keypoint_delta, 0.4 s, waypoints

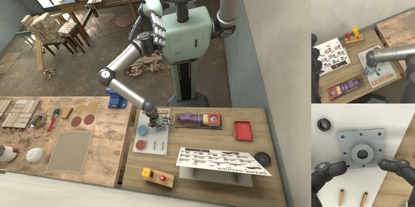R -191 1048 415, 3 100 1, 99 -3 17, 44, tips 0 -32 129, 23 99 132, 0 30 130, -23 101 131. L -124 380 507, -35 61 -71, -83 15 53, 126, tips 0 76 145, 23 -74 147, 0 -74 147, -23 -74 147. Base. Camera 1087, -18 85 49, 98 21 0

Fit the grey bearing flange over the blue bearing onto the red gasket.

R501532501505500499496500497t500500500i500503497m500500500r500502499 L500500500500500500500500500 B500500500
